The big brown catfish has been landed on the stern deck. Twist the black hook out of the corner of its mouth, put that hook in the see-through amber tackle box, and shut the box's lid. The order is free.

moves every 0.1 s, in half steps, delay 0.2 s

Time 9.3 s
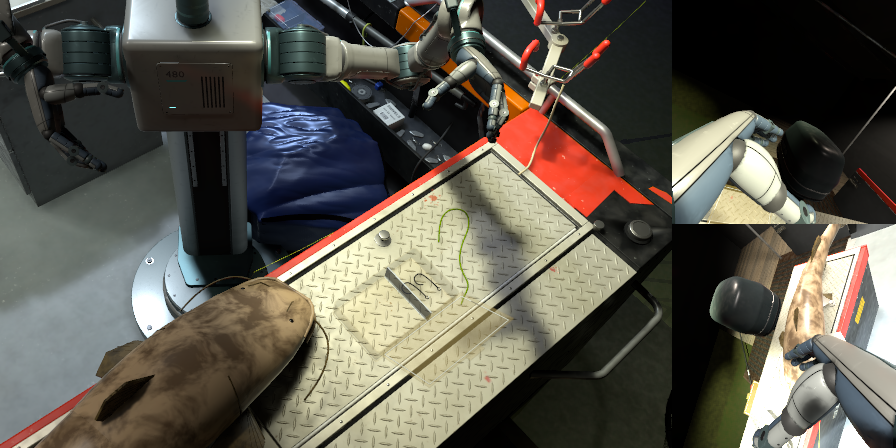C555 R435707429598516487480564426093t515490622i521603619m504605623r487605619l472601598e336735494 L573708449448529419419514557093t515510622i521397619m504395623r487394619l472398598e571772549

hold
R500496500 L500496500
R500482500e500482500 L500482500e500482500
R500466500e500466500 L500466500e498466501
R500454500e500456500 L500454500e500456500
R500448500e500452497 L500448500e505450497
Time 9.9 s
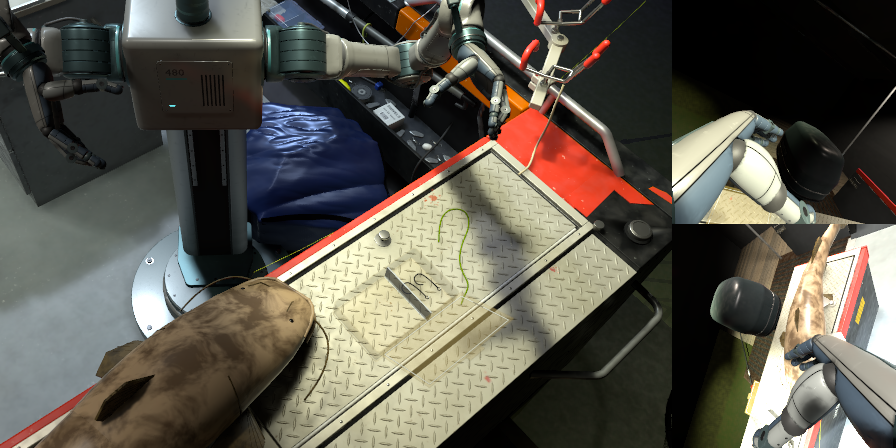C555 R435703429598516487480564426093t515490622i521603619m504605623r487605619l472602598e336731494 L573704449448529419419514557093t515510622i521397619m504395623r487394619l472398598e571768549

R500452500e502454499 L500452500e503454498
R500458500e500458500 L500458500e500458500
R500458500e500458500 L500458500e500458500
R500460500e500460500 L500458500e500460500
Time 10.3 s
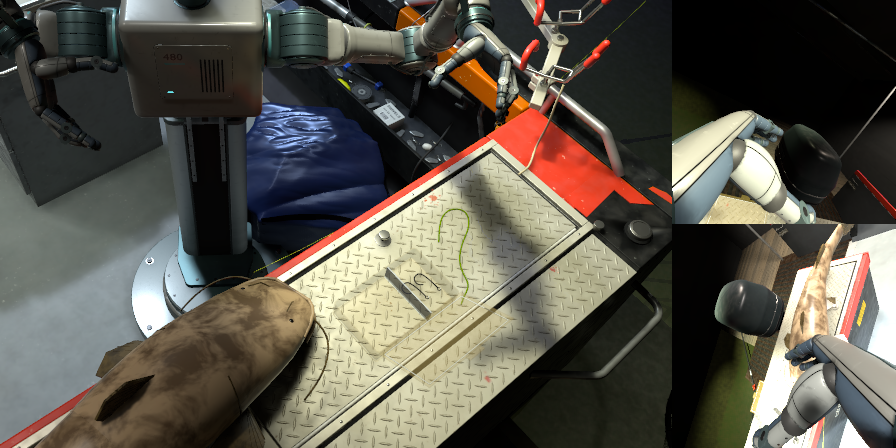C555 R435692429598516487480564426093t515490622i521603619m504605623r487605619l472602598e336721493 L573693449449529419419514557093t515510622i521397619m504395623r487394619l472398598e572758548

R500464500e498462501 L500464500e498464501
R500478500e496470505 L500476500e492474506
Le495488503
hold
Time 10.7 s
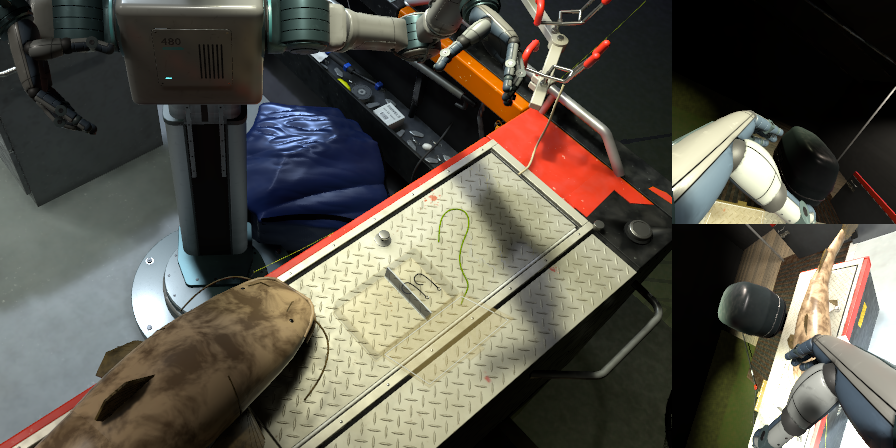C555 R435685429598516487480564426093t515490622i521603619m504605623r487605619l472602598e336713494 L573685449448529419419514557093t515510622i521397619m504395623r487394619l472398598e571750549

hold
R502496499
L500500500
hold
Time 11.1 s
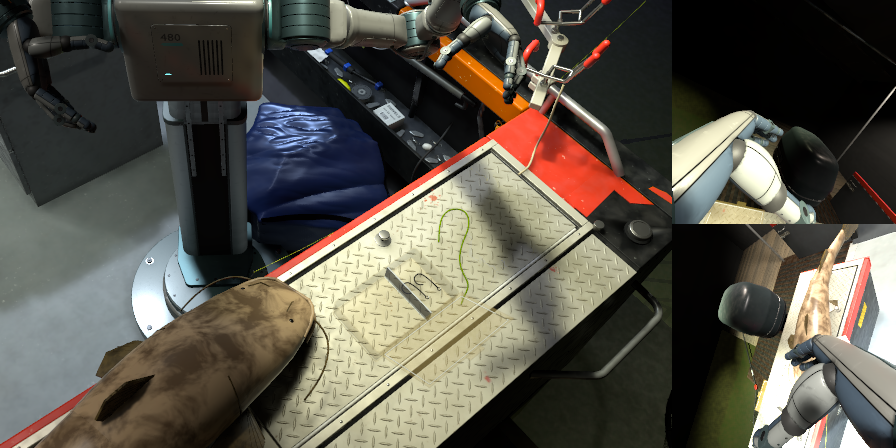C555 R435685429598516487480564426093t515490622i521603619m504605623r487605619l472602598e336713494 L573685449448529419419514557093t515510622i521397619m504395623r487394619l472398598e571750549

Li499500500m500509501r500503501
Li497500500m500528498r500522503l501510505
Li495500500m501554483r501551493l503534506
Lm502557468r503566467l507558491
Li497500500m502540467r503549460l508555473
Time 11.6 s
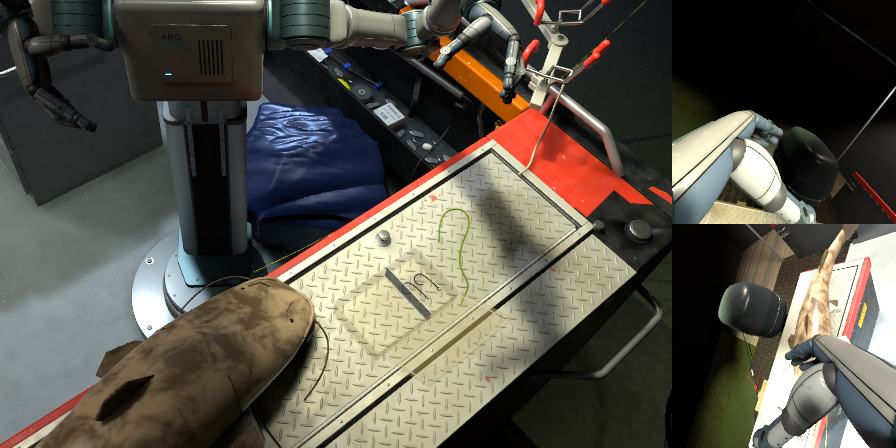C555 R435685429598516487480564426093t515490622i521603619m504605623r487605619l472602598e336713494 L573685449448529419419514557090t515510622i519397619m504413623r487407622l472404601e571750549

Lr502525466l506535470
Lm501505490r501507484l504514478
Lr501503493l503504490
Rt501500500i500501500 Ll502502494
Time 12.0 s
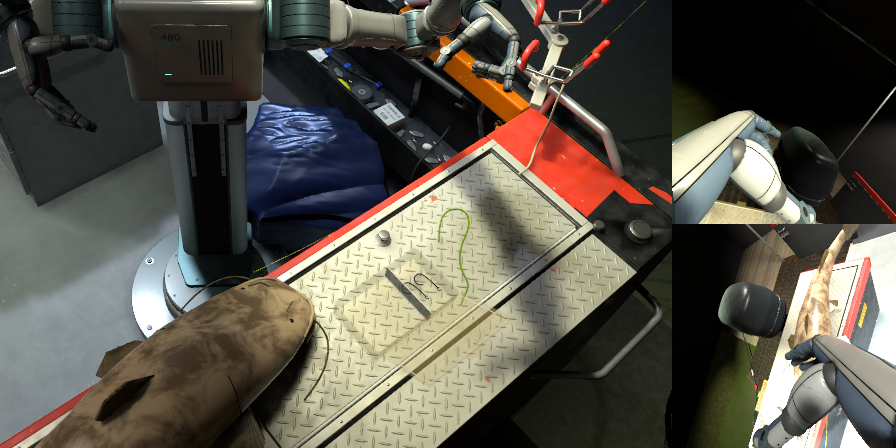C555 R435685429598516487480564426093t515490622i521603619m504605623r487605619l472602598e336713494 L573685449448529419419514557065t515510622i516397619m506463589r490467583l480465579e571750549

Rt522510502i501509496m500505499r500501499 Ll502501497
Rt550541495i502519490m500515495r499508497l499503498 Lr500500499
Rt558571478i504531479m500531486r498519490l496506496
Rt534589459i505528477m500536479r496527482l492512491
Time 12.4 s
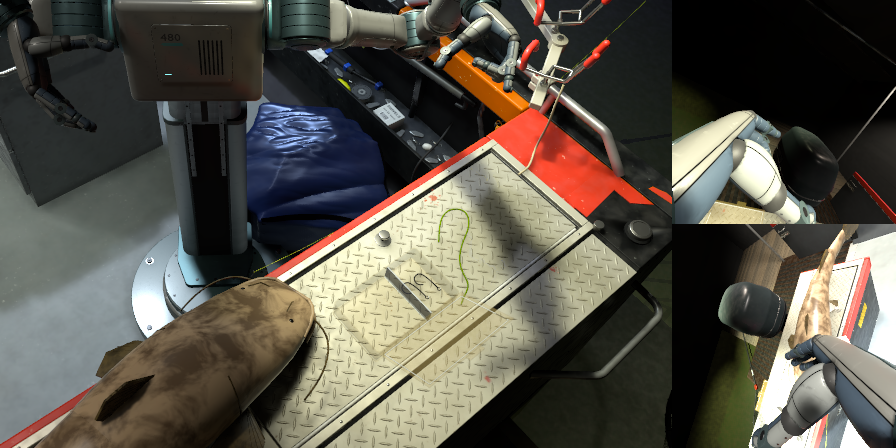C555 R435685429598516487480564426093t527494624i522608617m504608622r487606619l472602598e336713494 L573685449448529419419514557065t515510622i516397619m506463587r491469579l481468571e571750549

Rt494580455i503517484m501524484r496525480l490516485
Rt477551470i502507492m501512490r497516485l492513487
Rt487518488i500499500m500506494r499508492l497504496
Rt494502502i501494506m500493507l499501499
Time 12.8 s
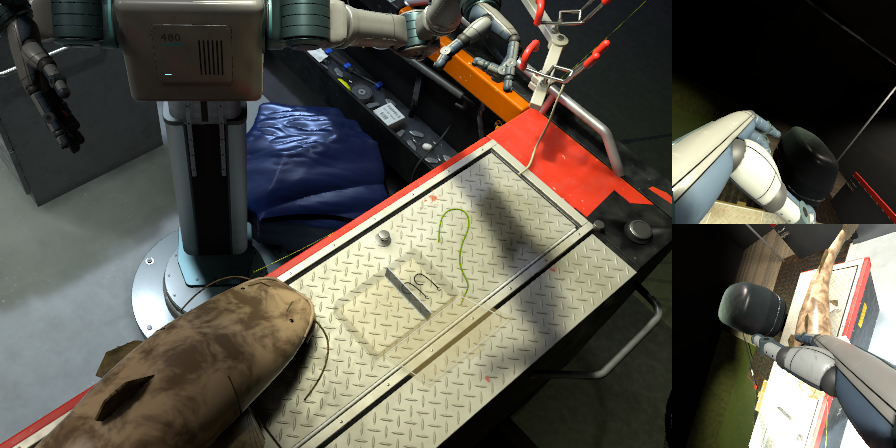C555 R435685429598516487480564426030t565597578i526639594m505644602r483637598l462618584e336713494 L573685449448529419419514557065t515510622i516397619m506463587r491469578l482468571e571750549

Rt494491512i502489511m500447523r501472518l500491509
Rt485485516i502479517m501399503r505420518l506454519
Rt477481514i502482514m501398473r508397487l516422502
Rt480485508m503434457r507417458l518424477
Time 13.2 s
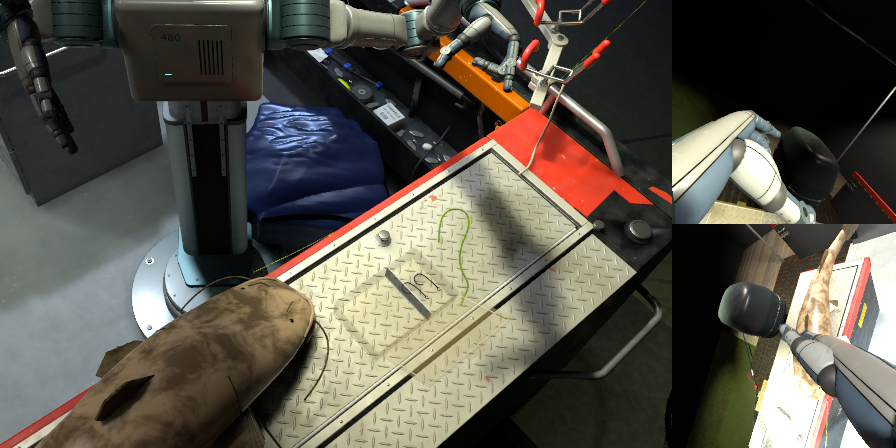C555 R435685429598516487480564426003t554594587i528628605m502596624r484610615l462607594e336713494 L573685449448529419419514557065t515510622i516397619m506463587r491469578l482468571e571750549

Ri500491505m502476468l520455462
Rt495497499i500494503m500494488l512486477
Rt498498501m500497491l502496490
R497504495498502501500m500499493r500499497l501499496 L497504500500502497500t500491500i500507502
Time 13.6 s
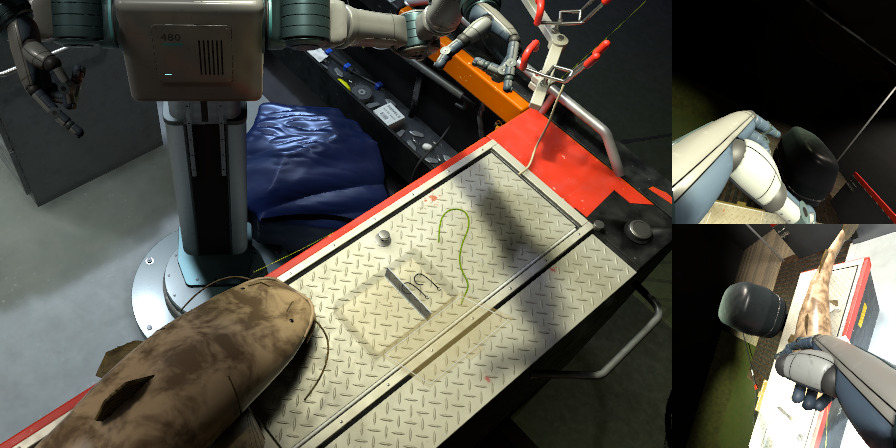C555 R435685429598516487480564426000t534580594i529612615m506530581r491527575l480530570e336713494 L573685449448529419419514557065t515510622i516397619m506463587r491469578l482468571e571750549

R491512484496506505500t500498501i500499500r500499497l501500496 L490514497500508490500t500488500i500511503
R486524466493512507500t499499500r500499497l501500497 L482524496500516483500t500488500
R477538447488520514500t500499500m500500499r500499497l501500498 L477530495500520476500t500489500i500508502
R472546437484524516500r500500497 L477534495499520474500t500488500i499508501
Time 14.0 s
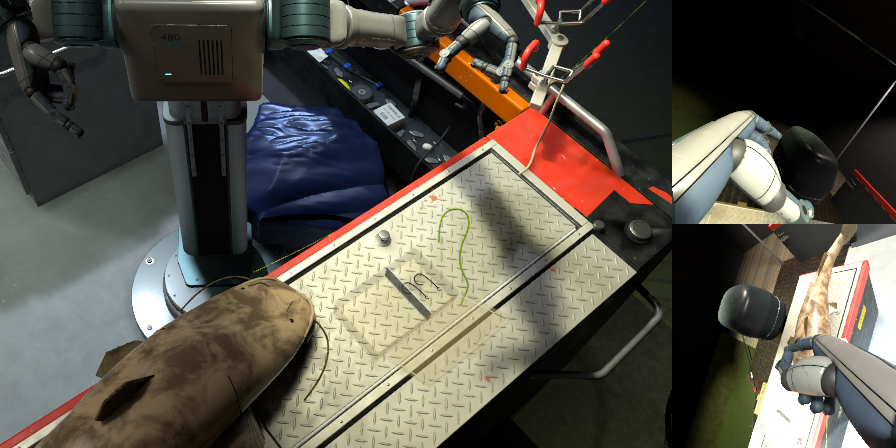C555 R433687427597519484475562425000t533578595i529610616m506529575r491526572l481529566e336713494 L571687449447532421422519560052t515501622i516404621m506463587r491469578l482468571e570752549

R472550434481524518500 L474536494499522474500t500490500i499508501
R471550435481524521500 L472536495500522476500t500492500i500510501
R469548439481524521500l501500500 L472536495499522474500t500495500i500516501
R470544445479522522500 L474536494499522474500t500496500i500515500
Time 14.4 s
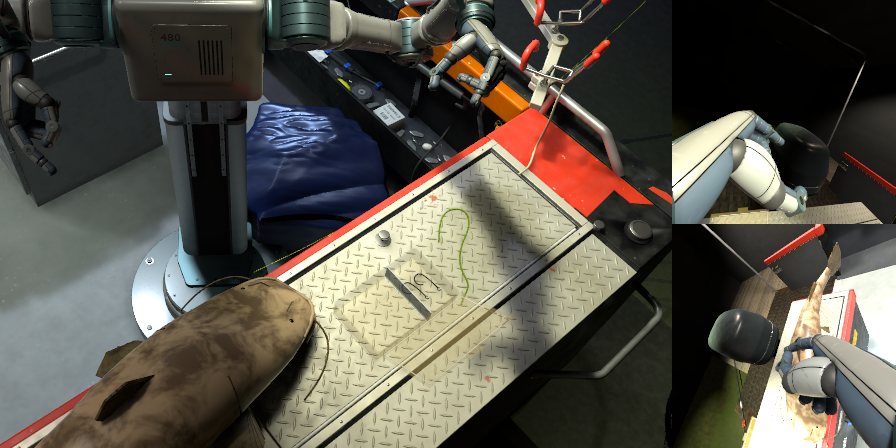C555 R426698410588529462453546425000t533578595i529610615m506529574r492526569l481529564e336715493 L565696448441543431440534572033t515488622i515416623m506463587r491469578l482468571e568756549

R473544448477518523500 L474536494499522474500t500496500i500510500
R477542450476516525500 L474536494499522474500t500495500i500508500
R480538455476514525500 L472536495499522474500t500493500
R484536460476512525500 L472536495497522475500t500493500
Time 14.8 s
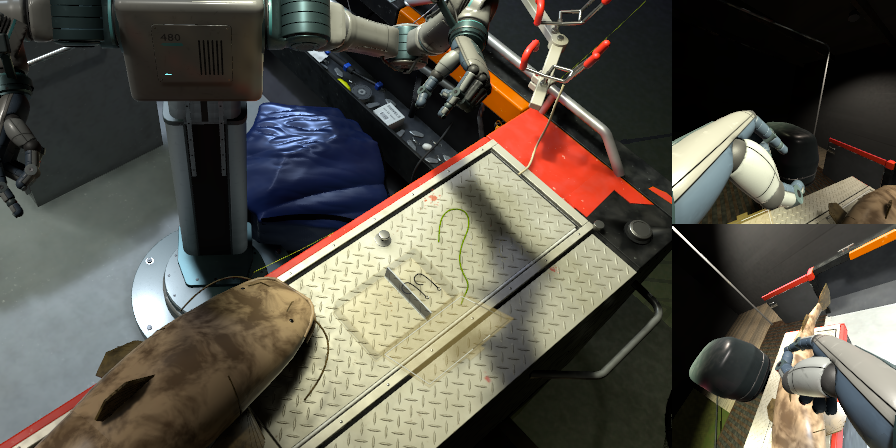C555 R420707399578535447438527426000t533578595i529610615m506529574r492526569l481529564e336717492 L559704447440553439458544579021t515483622i515430623m506464587r491469578l482468571e566760547

R489536464477508526500 L471538494497522475500t500491500
R494534467475504527500 L469538495497522475500t500493498i501508499m500501499r500500499l501500499e496502505
R498532470475502527500 L469538495496522473500t500499500i500499500m499500500l501500500
R503530476475500527500 L472538495496522473500t500498500i500499500
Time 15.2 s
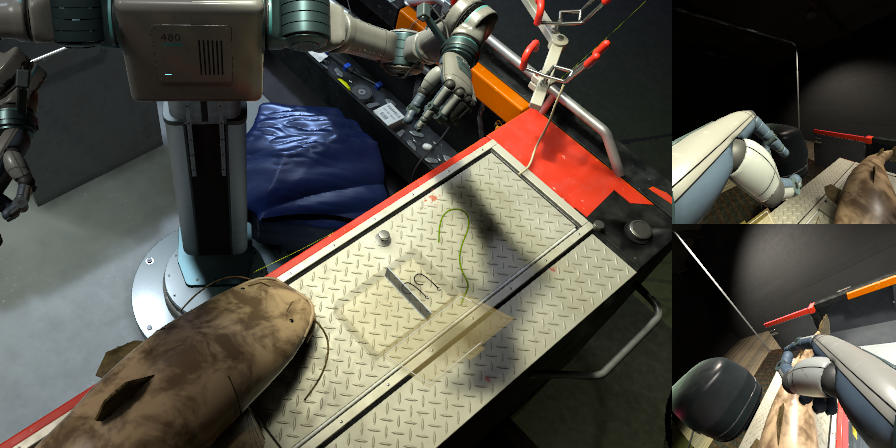C555 R416716389565538434430496429000t533578595i529610615m506529574r492526569l481529564e336717490 L552713446443564449485553583008t515473622i515435623m506464587r491469578l482468571e565762547

R508532480475498527500 L471538494495522476500
R514534482477496526500 L469540495495522476500e500498503
R518534484478494528500 L468542496495522476500i500499500m501500500e501492509
R523534491478490528500 L468542496494524475500e501496504
